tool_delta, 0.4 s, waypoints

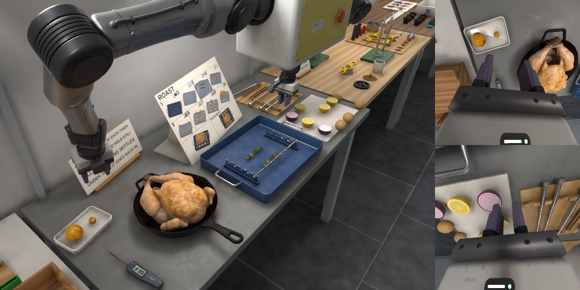R 295 777 1374, 0 100 0, -78 0 63, 20. L -344 645 747, -18 95 25, 82 0 58, 50. Base. Camera 875, 0 60 80, 100 0 0

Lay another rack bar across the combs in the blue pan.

R363572503500500499500 L500500500500500500500 B500500500
